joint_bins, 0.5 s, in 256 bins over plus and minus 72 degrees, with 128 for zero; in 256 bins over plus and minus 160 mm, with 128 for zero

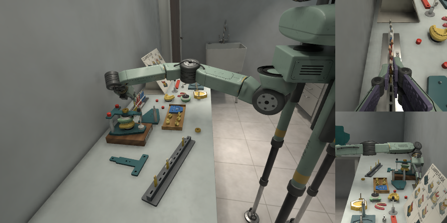R joints 26 100 -101 57 -120 107 110, 903 -156 94, 5 -74 -67, -100 -6 0, 6. Torso joints 592. Base. Camera 427 691 503, 26 -84 -48, -96 -27 -5

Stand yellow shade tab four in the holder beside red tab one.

128 126 127 129 127 127 129 1 128 128 128 128
